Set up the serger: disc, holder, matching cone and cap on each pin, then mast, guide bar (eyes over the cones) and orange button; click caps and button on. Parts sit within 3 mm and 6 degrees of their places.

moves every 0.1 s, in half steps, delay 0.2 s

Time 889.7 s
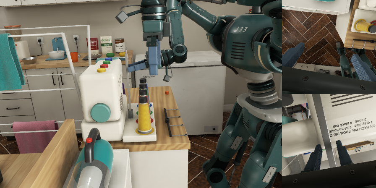C519 R482556494403522492508501400034e538491551 L507537417500600500514500599110e577495395

R510508503498508490500
R517516504495514483500
R523522506495520478500
R529524506496522473500
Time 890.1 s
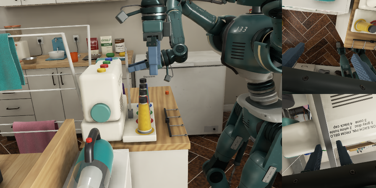C519 R483557494403525495506500400034e538491551 L507537417500600500514500599110e577495395

R532524505496524471500
R532526505496524471500
R532528505494524472500
R533526507493524471500
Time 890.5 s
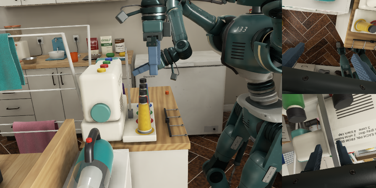C519 R489562496410542508489497401034e537492550 L507537417500600500514500599110e577495395

R533526507493524471500
R533524507491526472500
R533524504490526474500
R534524502487524474500
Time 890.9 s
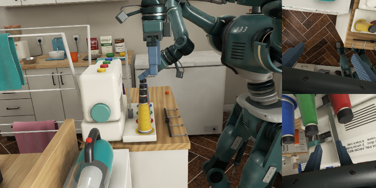C519 R496567497423561521471497404034e536495550 L507537417500600500514500599110e577495395

R536526503486524473500
R536524503485524475500
R534524502485524475500
R534524502483524476500e491514514
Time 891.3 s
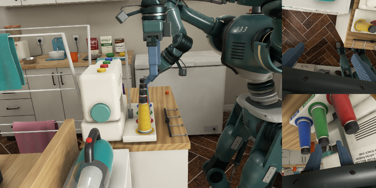C519 R503572498441576528453496412034e533498551 L507537417500600500514500599110e577495395

R534524499483524476500
R533522498482524478500
R530524498481524479500
R530526498480524481500
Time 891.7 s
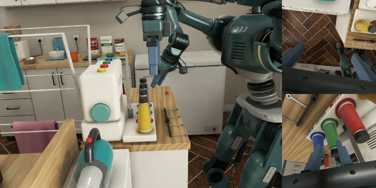C519 R511577498461588527438496422034e531502554 L507537417500600500514500599110e577495395

R527526499478524480500
R521526496477524481500
R519528495477524484500
R517530495476524485500
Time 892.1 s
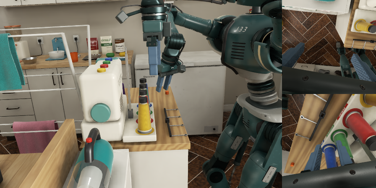C519 R517583498480596518424496435034e529507560 L507537417500600500514500599110e577495395

R512530494474524487500
R508532494473524489500
R505532494472524490500
R502532494472524490500
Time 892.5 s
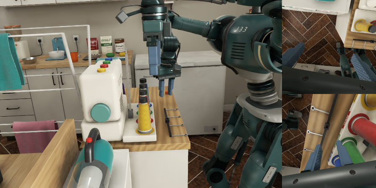C519 R521589497493600503413495450034e527514567 L507537417500600500514500599110e577495395

R502532494472524490500
R502534494472524490500
R501534493472524490500
R499532494474524491500
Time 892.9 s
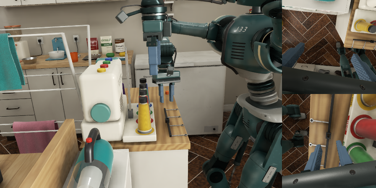C519 R522596495499599484405494468034e526521577 L507537417500600500514500599110e577495395

R499530494472524493500
R501530493472524493500
R499528494475522493500
R498522496482516493500e508522525
